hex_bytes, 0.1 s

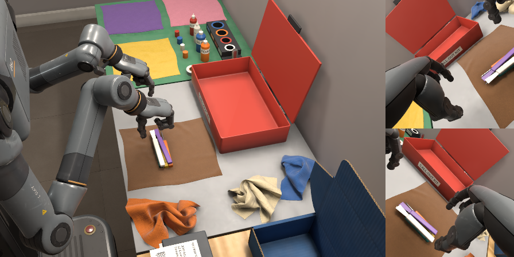R -92 823 795, 2 100 0, 89 -1 46, 44, tips 17 3 124, 27 84 125, 6 44 75, -13 41 66. L -165 847 977, 1 100 0, -98 1 -19, 36, tips 17 -10 124, 27 -82 125, 6 -44 74, -13 -41 67. Base. Camera 971, 0 72 69, 100 -1 0

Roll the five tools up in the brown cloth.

7C77C282E7FB7FD748B218008328047FC7D280280080080080080080080A7FE85D7F680B898C5E8007F08017FB837800800800800800800800800800800
